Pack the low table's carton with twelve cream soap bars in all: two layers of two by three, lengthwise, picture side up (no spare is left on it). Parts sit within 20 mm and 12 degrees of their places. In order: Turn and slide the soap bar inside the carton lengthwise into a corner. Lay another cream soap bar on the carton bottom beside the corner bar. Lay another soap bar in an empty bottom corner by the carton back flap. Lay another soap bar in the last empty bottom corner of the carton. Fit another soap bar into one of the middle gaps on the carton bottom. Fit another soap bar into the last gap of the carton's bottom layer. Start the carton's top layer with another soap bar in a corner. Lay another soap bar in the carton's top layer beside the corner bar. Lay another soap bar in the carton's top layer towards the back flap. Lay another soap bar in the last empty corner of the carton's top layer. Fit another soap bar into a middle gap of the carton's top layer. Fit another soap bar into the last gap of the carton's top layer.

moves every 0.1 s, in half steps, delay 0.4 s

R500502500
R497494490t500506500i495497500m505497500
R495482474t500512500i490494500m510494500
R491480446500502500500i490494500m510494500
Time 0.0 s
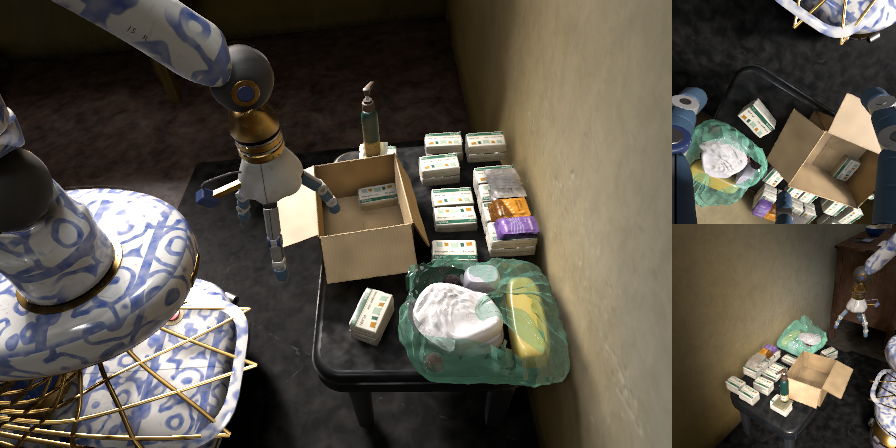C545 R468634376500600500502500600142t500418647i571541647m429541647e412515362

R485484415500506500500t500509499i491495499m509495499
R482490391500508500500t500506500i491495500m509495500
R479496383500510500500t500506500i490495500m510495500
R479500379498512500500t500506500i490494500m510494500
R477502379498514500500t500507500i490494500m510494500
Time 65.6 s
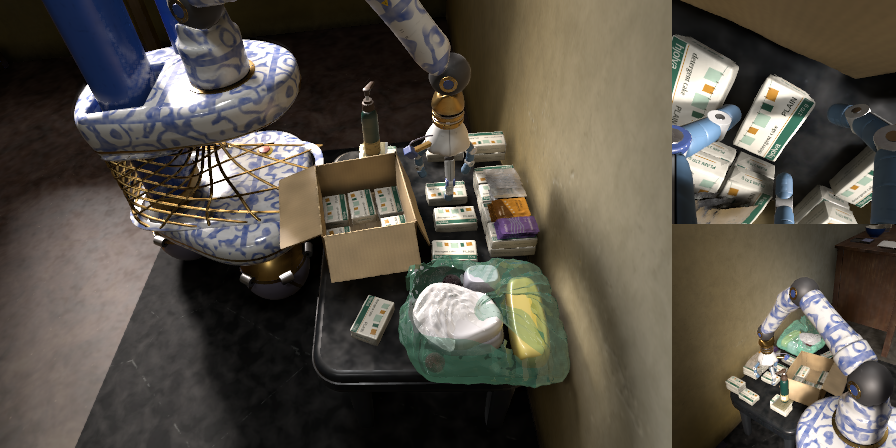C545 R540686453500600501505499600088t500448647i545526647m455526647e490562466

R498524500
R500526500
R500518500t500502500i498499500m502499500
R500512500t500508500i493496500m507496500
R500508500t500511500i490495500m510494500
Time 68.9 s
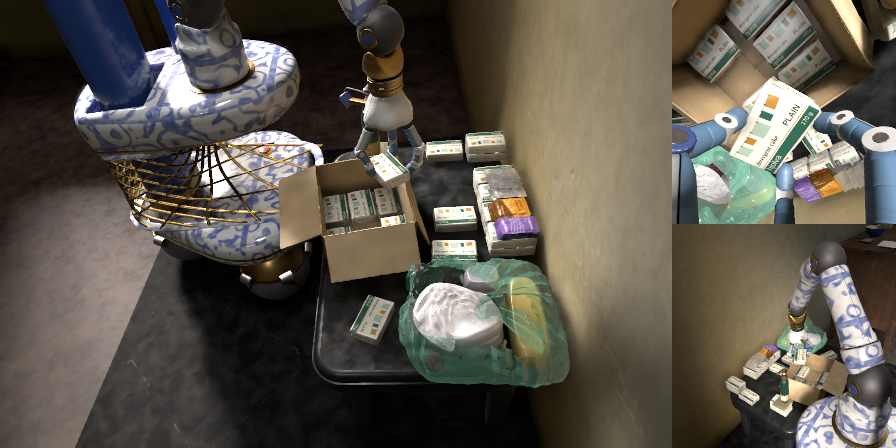C545 R506655431502600492595501530064t500455647i532519646m468519646e466531471

hold
hold
hold
R506526498
R510554493
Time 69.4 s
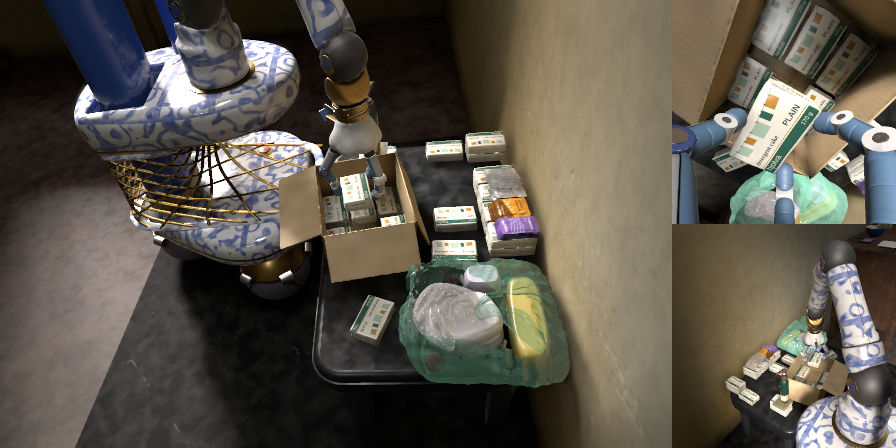C545 R496658424501600493600499509064t500455647i532519646m468519646e465532468

R513578489
R513588489
R510584493
R504570498
R502548498
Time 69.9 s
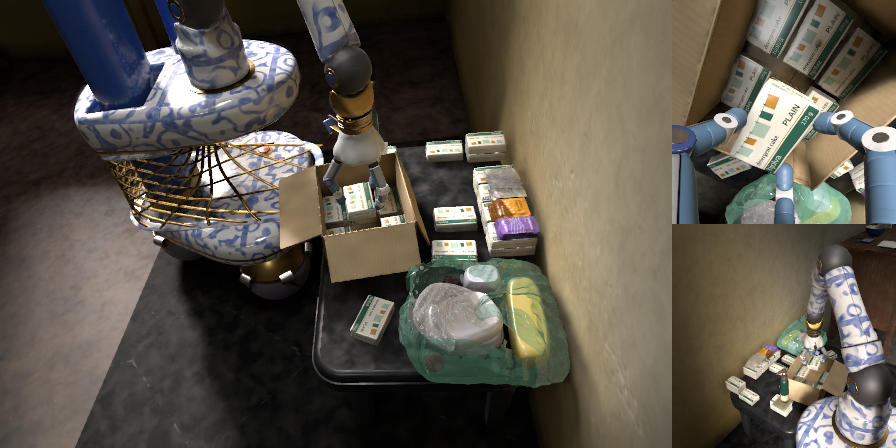C545 R498668422501600493600500509064t500455647i532519646m468519646e469539463

R500532498t500512498i496494499m504494499
R498516502498500498500t500504500i499497500m501497500
R500504502496500498500t500499500i501500500m499500500
R500498502496500500500t500498500i501500500m499500500
Rt500498500i502501500m498501500
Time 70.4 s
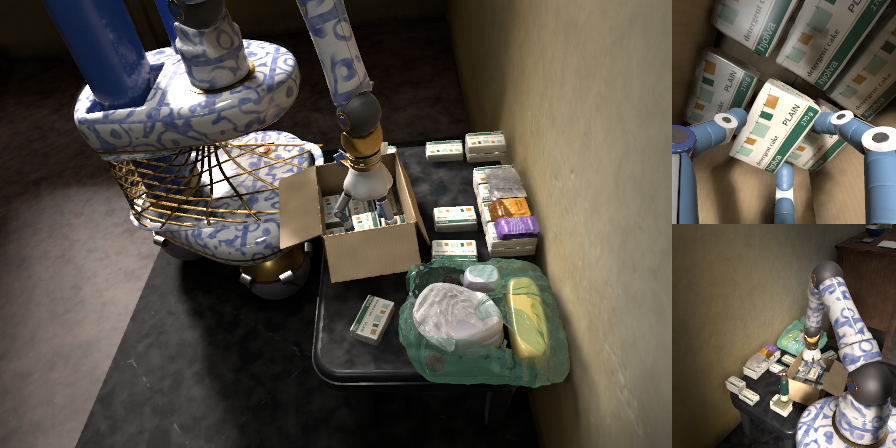C545 R499684421501600493600500509064t500455647i532519646m468519646e475551457

R500500500498500500500t500498500i503501500m497501500
R500500500496500500500t500499500i505502500m495502500
Rt500502500i505502500m495502500
Rt500503499
hold
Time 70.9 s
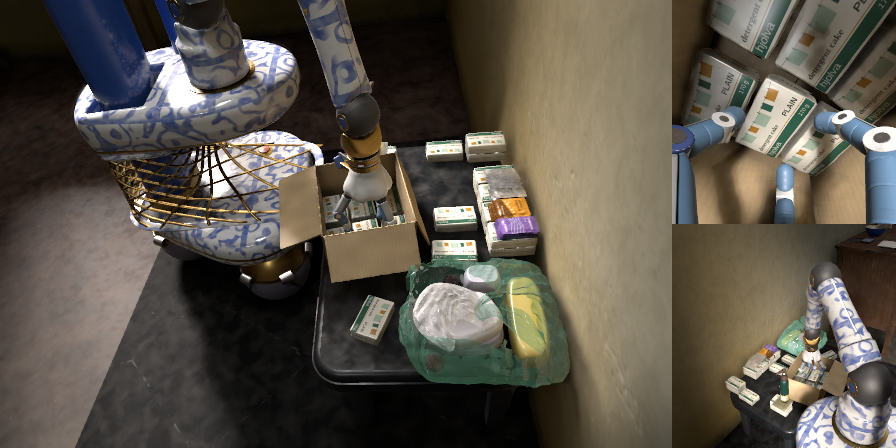C545 R499684421502599490600499509069t500452647i534520646m466521646e476550458

hold
R496482504m499500500
R491456511502498502500
R489424513506496504500
R495406514510490507500t500498500i503502500m497502500e466438538
R518404527513474511500t500492500i508505500m492505500
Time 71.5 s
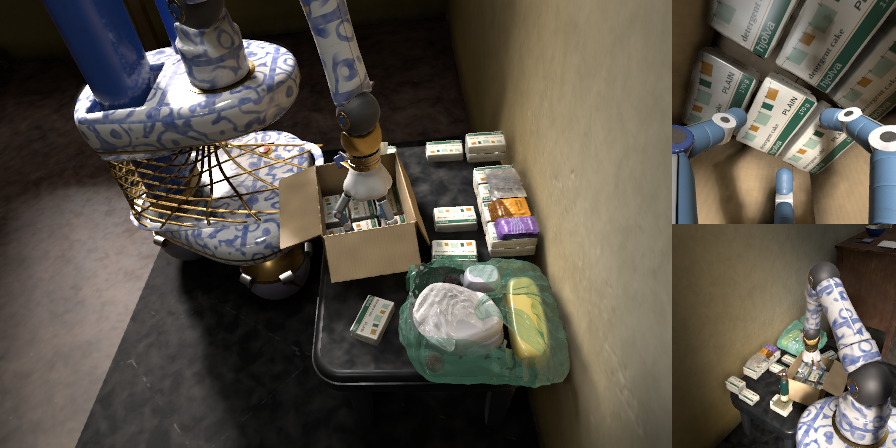C545 R499684421501599489600500509074t500454646i538522646m462522646e476549460

R549420545513456513500t500491500i509505500m492505500
R574452562515444511500
R588482575515438509500i503502500
R591500583510434505500
R591502587508432502500
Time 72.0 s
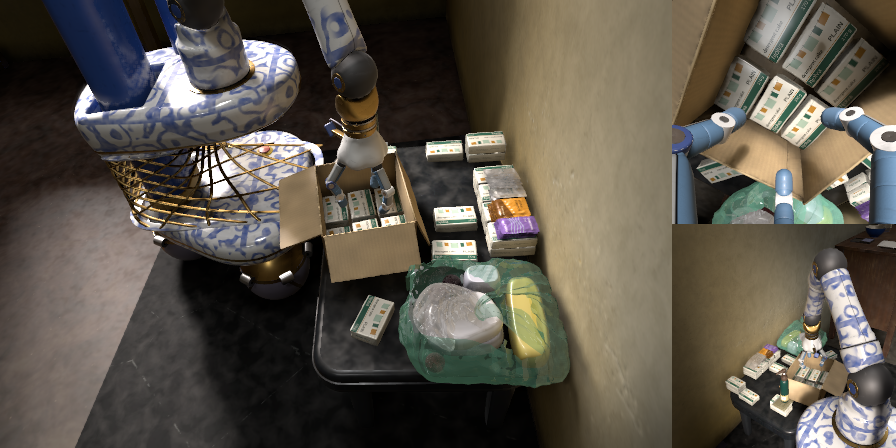C545 R500662427497600495597504523083t500450646i543525646m457525647e470535469

R585502591508432500500m499500500
R576502598506432500500
R566502604506434498500
R560502609506438498500
R554506611506444500500
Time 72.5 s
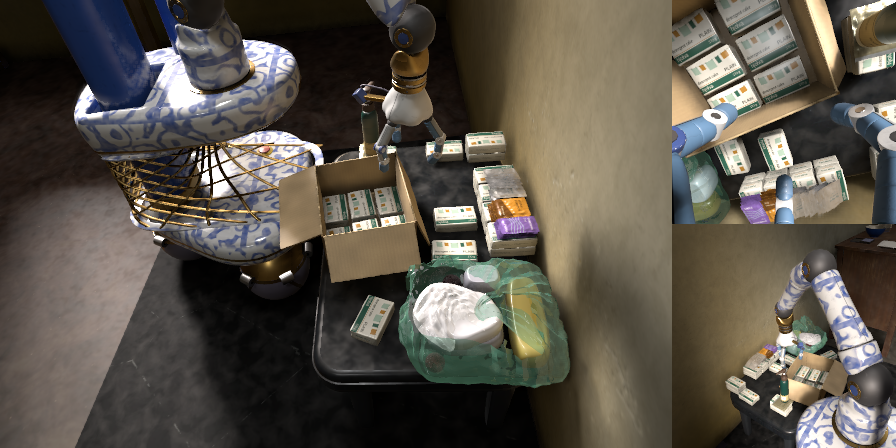C545 R523658448491600501567505574093t500445646i547527646m453527646e478539475

R550514609506454500500
R544542596504472498500
R534572576
R521590545500498498500
R507590518
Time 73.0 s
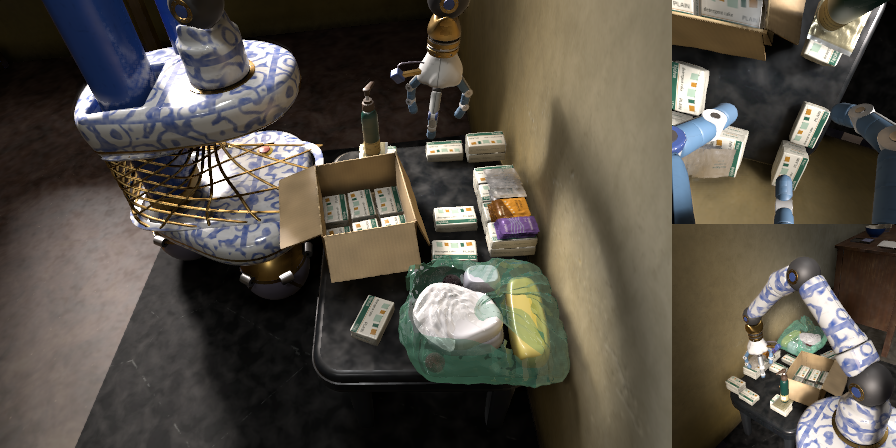C545 R539658476491600501516501599093t500445646i547527646m453527646e486544484

R500572504
R500548500
R500524498
R500510498500500500500
hold
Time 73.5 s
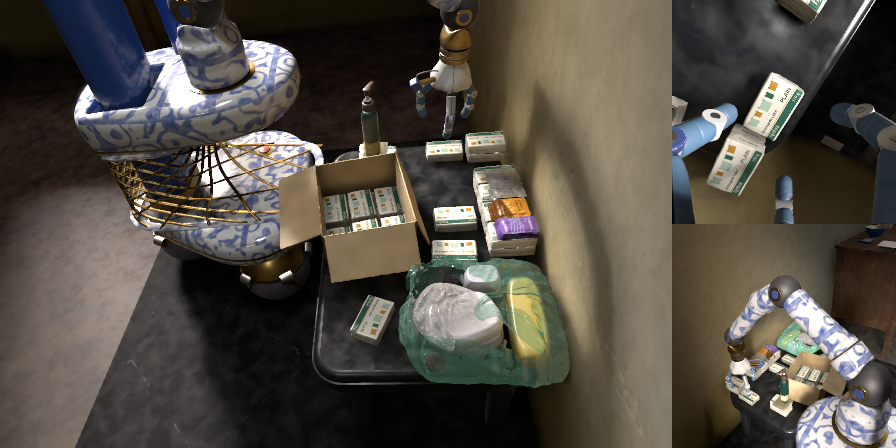C545 R546678490491600501508500600093t500445646i547527646m453527646e496558488

hold
R500522498
R498544498
R498546500
R500534500t500503500i497498500m503499500
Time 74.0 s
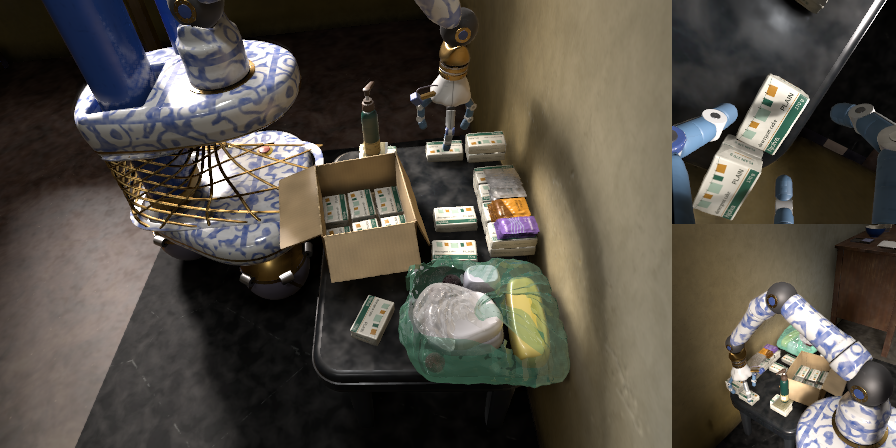C545 R546682490491600501508499600093t500445646i547527646m453527646e497560488

R500522500t500509500i493495500m508496500
Rt500512500i490494500m511494500
R500504500t500512500i490494500m510494500
Rt500500501i499500500m501499500
Rt500501500i497498500m503498500
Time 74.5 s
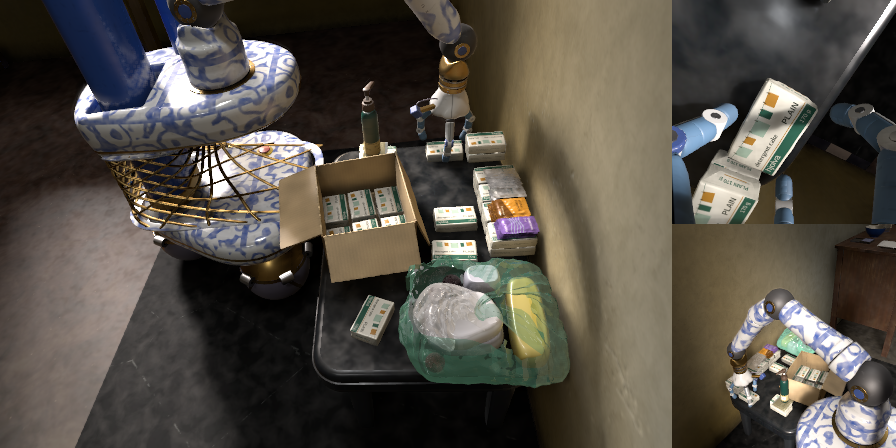C545 R546691490491600501508499600088t500448646i545526646m455526646e499566488

Rt500506499i492495499m508495499
Rt500514498i485491497m515491497
Rt500513498
Rt500515497i488491497m511491497
Rt500515497i492490497m508490497
hold
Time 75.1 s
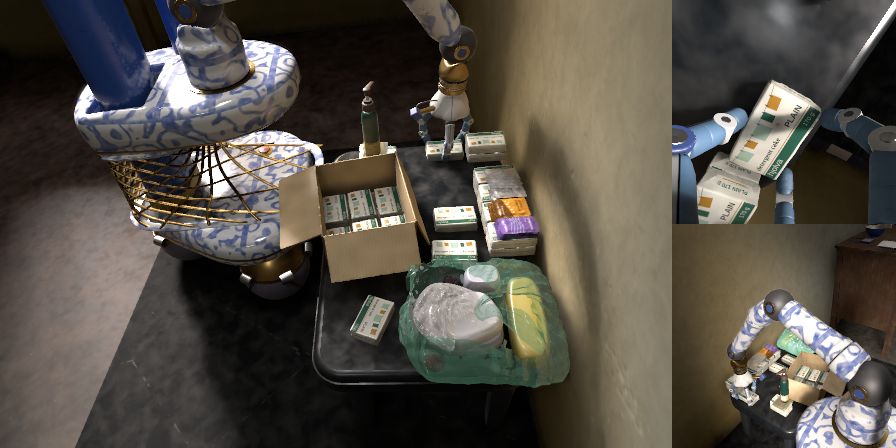C545 R546691490491600501508499600069t500455647i536522646m465521646e499566488

Rt500514497i493489497
Ri494489498m506489498
hold
R500498500
R500480500500502500500
R500456500502504498500i495488497m505489497
R500424500502518496500
R500400498502536496500
R500386498504552496500
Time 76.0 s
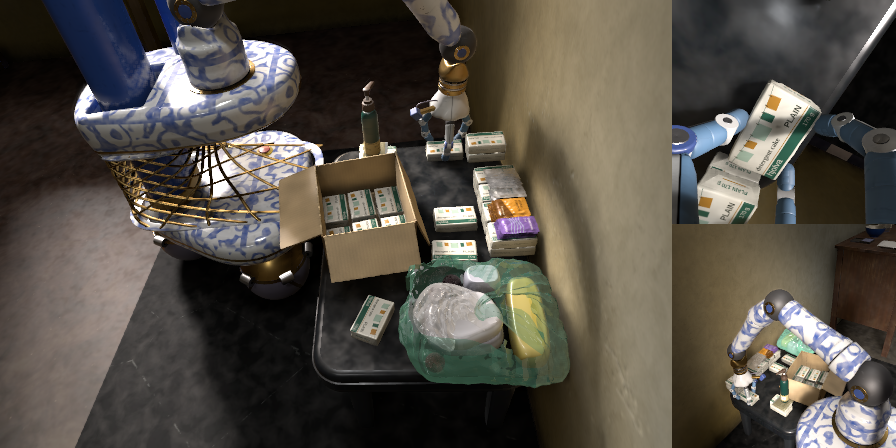C545 R546690490491600501508499600063t500456647i531520646m469520646e499565488

R496386494504562498500i496489498m504489498
R478406467504570500500
R458434436504572500500
R443468413504572502500m503489498
R436490402502572504500
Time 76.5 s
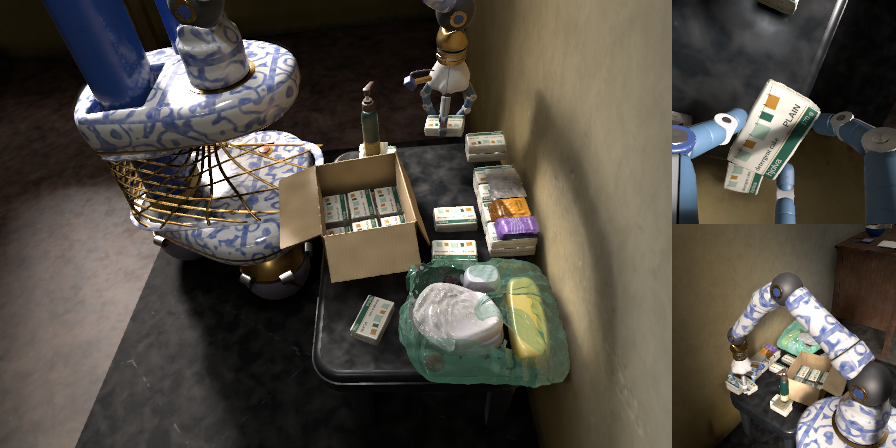C545 R546667490496600505537497593062t500455647i531519646m469519646e488546489

R432500398500570506500e475482477
R426500402498566508500
R417502413498560506500
R408502425498550504500
R398500434498530504500
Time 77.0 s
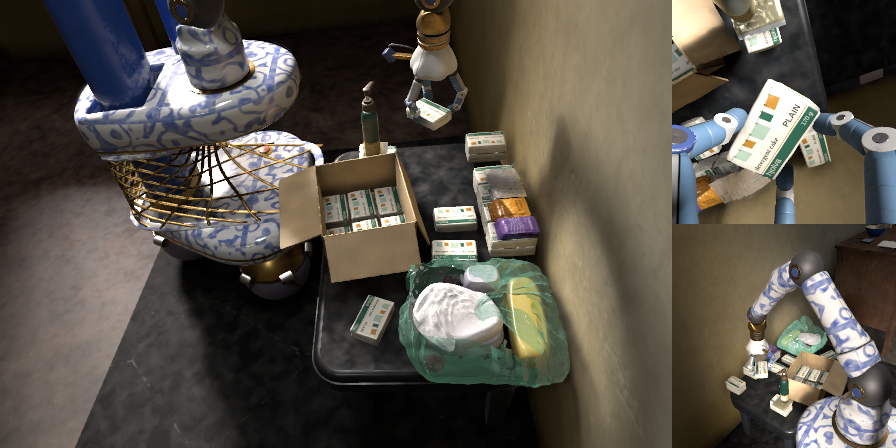C545 R533655470500600509586495550063t500455647i531519646m469519646e477535482

R396502438
R405504445
R419508455
R446516469
R471522484
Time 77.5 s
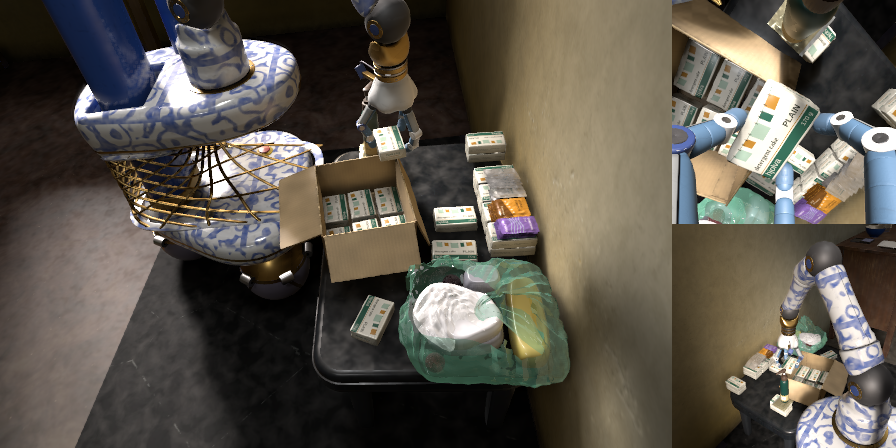C545 R509655449500600508600499509063t500455647i531519646m469519646e467529475

R490518495
R496508498
hold
R500500500
R500504502
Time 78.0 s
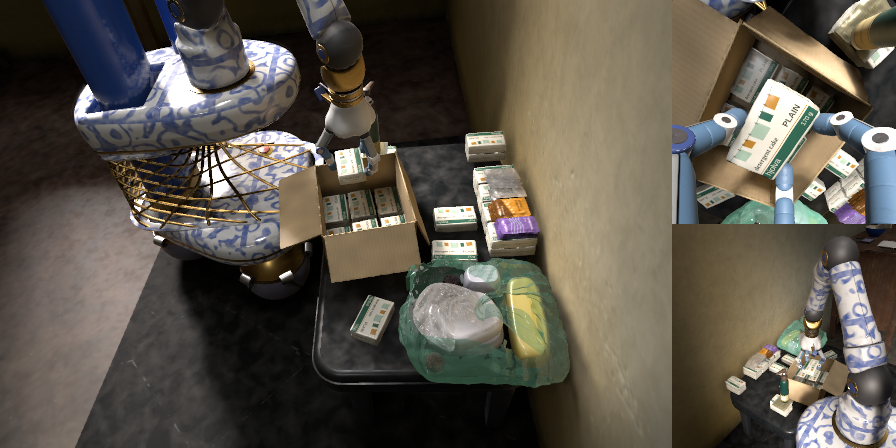C545 R493658440500600508599499510063t500455647i531519646m469519646e462529470

R500524506502502500500
R499548510
R497570510502500500500
R495584512502500500500
R497578510502500500500
R496564506502500500500i497489498
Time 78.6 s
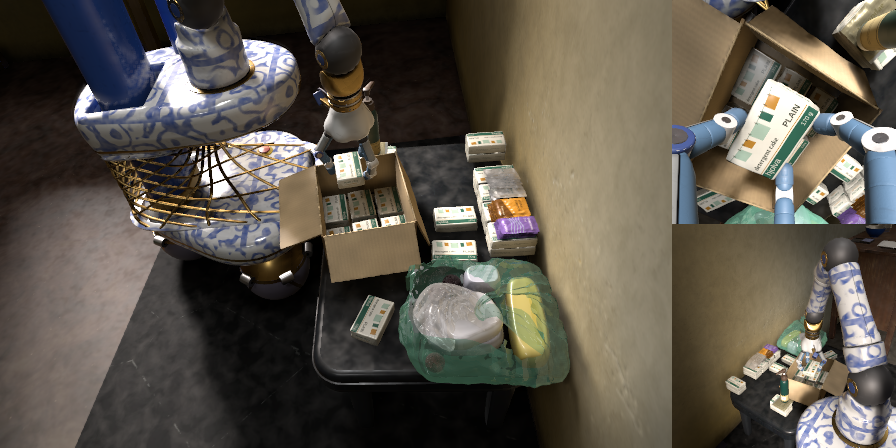C545 R493662441500600509600499509063t500455647i531519646m469519646e464532467

R496546502
R496530502t500512498i498492499m503494499
R498514500502500500500t500504500i499497500m501497500
R500506500504500500500t500499500i500501500m499500500
R500500498504502500500t500499500i501501500m499500500
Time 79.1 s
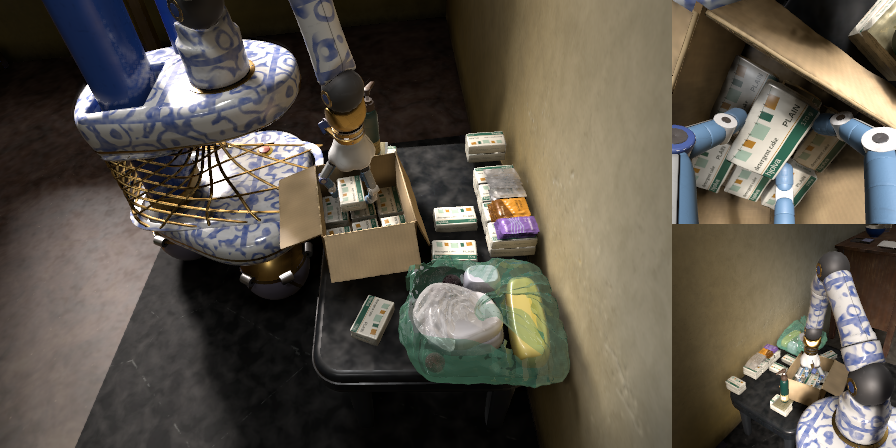C545 R492681444500599511600499509063t500455647i531519646m469519646e471544458

R500500498506502502500t500499500i502501500m498501500
R500502498506500502500t500498500i503501500m497501500
R500502500504500502500t500495500i507503500m493503500
R502500500503498514500i508503500m492504500
R504498500501496526500t500503500i499498501m501498501
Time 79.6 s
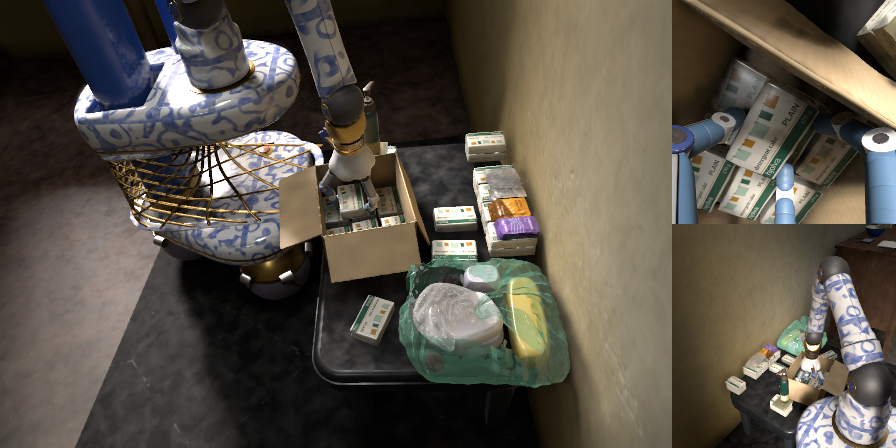C545 R492683444500599513600499509066t500452647i532521646m468520646e471546456

R506496500500494536500t500511500m503497501
R506496500500492540500t500512499i496497500m504497500
R500498500498492538500t500501500i498498500m502499500
R490498499496494534500t500504499i492495498m509495498
R482500499496496526500t500507499i487492497m513492497
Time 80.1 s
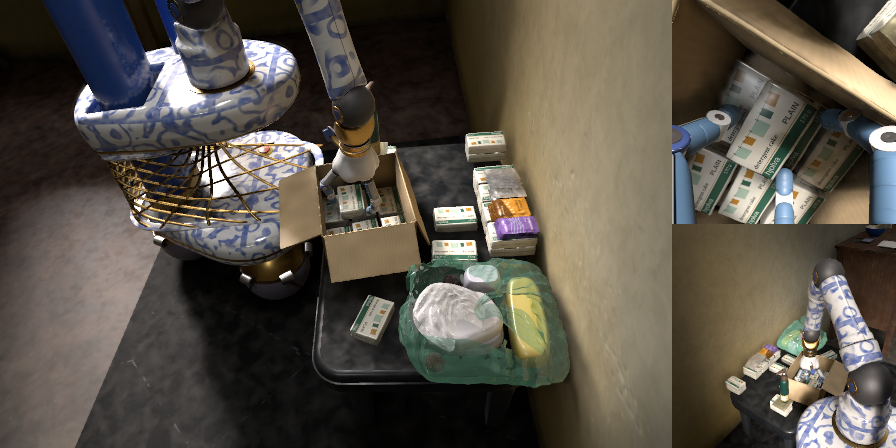C545 R492682444486598517599512511075t500450647i537522647m463522646e479550462

R478502497495496518500t500512498i484491496m516491496
R476502497495498510500t500502500i504502501m496502501
R478502499494498504500
R482502501496498502500i512506503m489506503
R486502499t500498501i506503501
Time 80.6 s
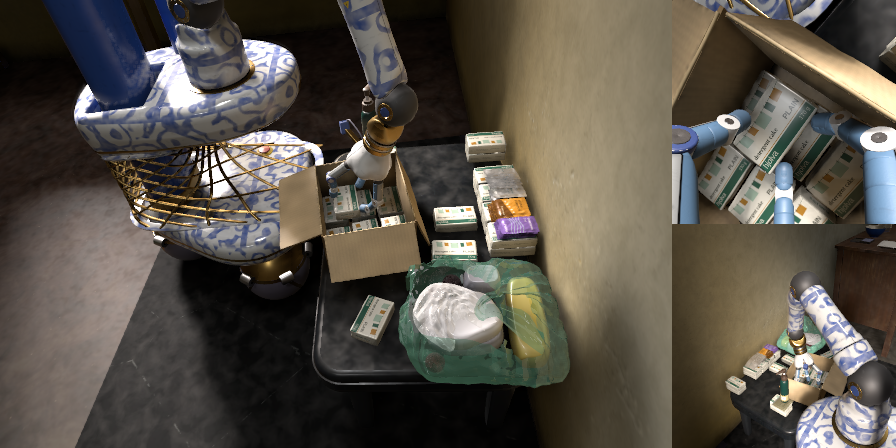C545 R489681443458590513590541515050t500462646i526515645m474515645e489557470

hold
hold
hold
R510484497498500496500
R522460493497498488500
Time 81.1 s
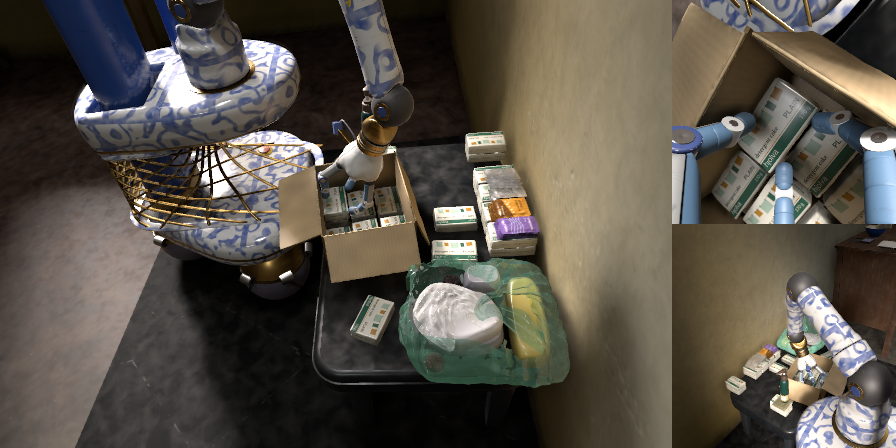C545 R484681443454588510588544515060t500462646i533519647m468519647e489556471

R529428490500490468500
R533408490501480448500t500497500i502501500m498501500
R554412499496470436500t500492500i507504500m493504500
R581436509494464434500t500487500i511507500m488507500
R601464516493460440500t500486500i512507500m487508500
